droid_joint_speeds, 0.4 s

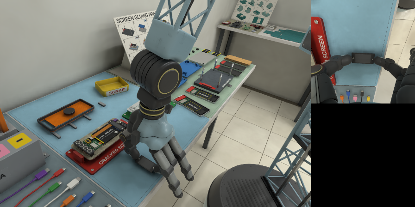R joints -6 57 11 102 -24 23 -107, 691 160 816, 0 0 -100, -78 63 0, 54, tips 0 -39 163, 30 119 162, 0 38 165, -30 119 162. Torso joints 624. Camera 740 554 1285, -12 -82 -56, -99 7 10

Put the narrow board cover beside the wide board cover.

[0.03, -0.07, 0.03, 0.03, 0.00, 0.05, -0.02, 0.65, 0.000, 0.000, 0.000, 0.000, 0.016, -0.014, 0.000, 0.000, 0.000, 0.000, 0.016, -0.014, 0.000]
